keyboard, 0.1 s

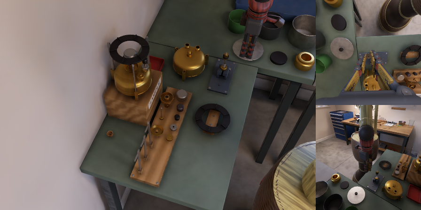R 314 1019 953, -1 100 -1, -33 -1 -95, 16. Camera 1162, -1 82 57, 100 2 0

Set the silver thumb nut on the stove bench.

> f23 x4
